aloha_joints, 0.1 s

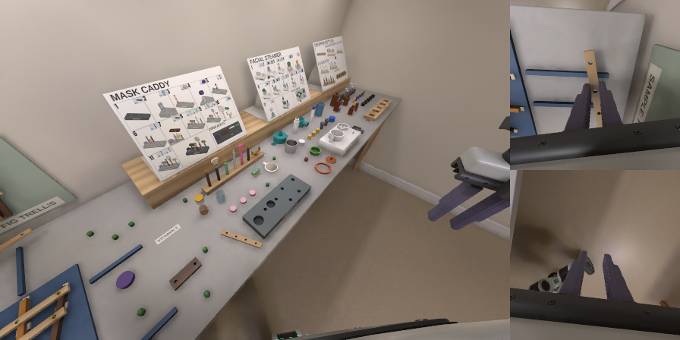R joints 73 103 -64 123 98 -96 -121, 289 -462 198, 1 0 -100, -62 -79 0, 30. L joints 88 76 -114 36 -61 74 -84, 375 724 58, 11 -9 -99, 64 77 0, 15. Torso joints 355. Base. Head -7 45. Camera 151 -10 546, 70 -9 -71, -13 -99 0
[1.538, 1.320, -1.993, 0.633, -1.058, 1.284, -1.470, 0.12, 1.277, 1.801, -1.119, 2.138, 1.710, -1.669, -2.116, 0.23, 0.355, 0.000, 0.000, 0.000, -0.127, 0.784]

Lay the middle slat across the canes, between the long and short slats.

[1.728, 1.503, -1.977, 0.924, -1.267, 1.351, -1.338, 0.00, 1.277, 1.801, -1.118, 2.138, 1.710, -1.670, -2.115, 0.23, 0.354, 0.000, 0.000, 0.000, -0.127, 0.784]
